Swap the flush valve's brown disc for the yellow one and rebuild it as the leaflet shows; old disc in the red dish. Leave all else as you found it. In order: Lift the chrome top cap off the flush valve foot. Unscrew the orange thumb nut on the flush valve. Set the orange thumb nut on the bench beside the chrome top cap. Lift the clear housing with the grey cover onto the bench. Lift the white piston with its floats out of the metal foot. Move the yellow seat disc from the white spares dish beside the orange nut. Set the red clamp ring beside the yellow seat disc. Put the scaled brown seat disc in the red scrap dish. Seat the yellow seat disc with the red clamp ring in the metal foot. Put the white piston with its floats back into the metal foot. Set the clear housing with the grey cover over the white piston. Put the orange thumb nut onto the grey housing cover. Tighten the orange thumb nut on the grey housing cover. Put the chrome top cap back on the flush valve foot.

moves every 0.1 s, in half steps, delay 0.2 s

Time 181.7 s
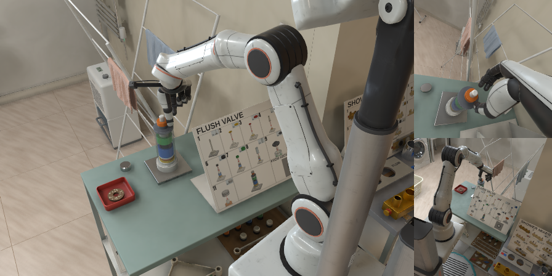C539 R464704535501600500494500600048t521532677i534601678m509601678r486557594l470555585e533595432

R457498489t505501500
R459498509t506504500
R463496519t507506500
R477496494t505509499
R489498459t502509499
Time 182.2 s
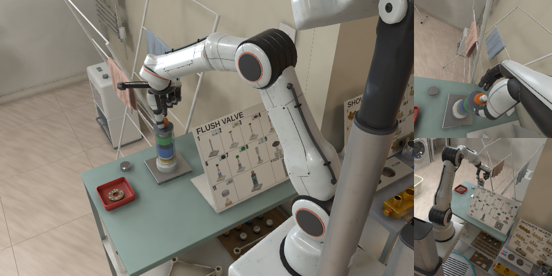C539 R455704533501600500494500600055t520525677i534601678m509601678r486557594l470555585e528598434

R494496438t499504500
R494498442t498499500
R505500480t497498500
R519500511t498498500
R533500520t499499500m500495498
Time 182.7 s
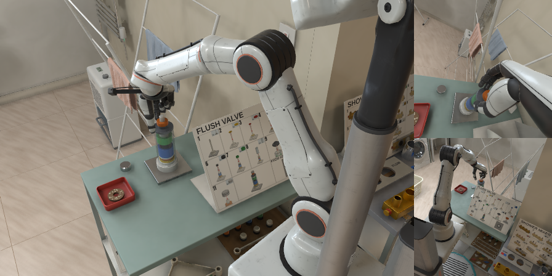C539 R450704525500600501494499600047t523534677i534601678m509604679r486557594l470555585e528596429

R543500513
R544500505m499496499
R542498503m499495499
R540498499
R542498495i499498500m500499500
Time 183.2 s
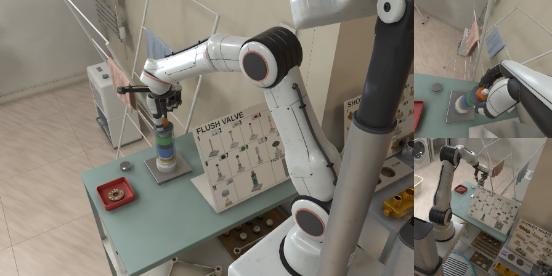C539 R457704527500600500493500600048t522532677i534601678m509603678r486557594l470555585e531594429

R539498485m500502500
R531500482i499496500
R509500507i499495500
R491498541i500497500m500501501
R484498557i501500500
